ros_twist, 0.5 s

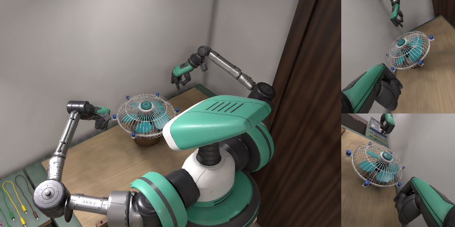R 553 -329 232, 1 4 -100, 55 84 4, 0, tips 21 44 80, 17 48 125, 6 43 74, -10 40 66, -22 39 60. L 523 107 233, 0 -2 -100, -47 88 -2, 0, tips 21 -44 80, 18 -47 124, 6 -43 74, -10 -40 66, -22 -39 60. Base. Camera -348 515 1159, 56 -49 -67, -64 -77 4

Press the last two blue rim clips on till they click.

right_twist: {linear: {x: -0.042, y: -0.062, z: 0.000}, angular: {x: -0.05, y: 0.02, z: 0.08}}
right_gripper: {position: 0.000}
right_thumb: {thumb_x: 0.000, thumb_y: 0.000, thumb_z: 0.000}
right_index: {index_x: 0.000, index_y: 0.000, index_z: 0.000}
right_middle: {middle_x: 0.000, middle_y: 0.000, middle_z: 0.000}
right_ring: {ring_x: 0.000, ring_y: 0.000, ring_z: 0.000}
right_little: {little_x: 0.000, little_y: 0.000, little_z: 0.000}
left_twist: {linear: {x: 0.010, y: 0.018, z: 0.000}, angular: {x: 0.03, y: 0.00, z: 0.04}}
left_gripper: {position: 0.000}
left_thumb: {thumb_x: 0.000, thumb_y: 0.000, thumb_z: 0.000}
left_index: {index_x: 0.000, index_y: 0.000, index_z: 0.000}
left_middle: {middle_x: 0.000, middle_y: 0.000, middle_z: 0.000}
left_ring: {ring_x: 0.000, ring_y: 0.000, ring_z: 0.000}
left_little: {little_x: 0.000, little_y: 0.000, little_z: 0.000}
cmd_vel: {linear: {x: 0.000, y: 0.000}, angular: {z: 0.000}}
